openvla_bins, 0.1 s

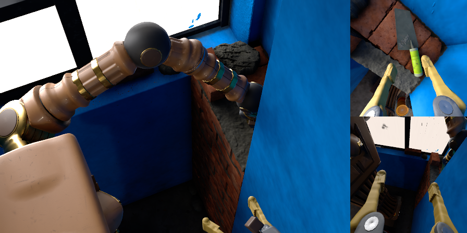R 117 208 1091, -48 -45 75, 87 -33 36, 100. L 240 10 1390, 30 25 92, 93 12 -34, 60. Camera 1366, -3 -48 -88

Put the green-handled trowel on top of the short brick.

128 128 128 128 128 128 255 134 135 135 129 128 129 127
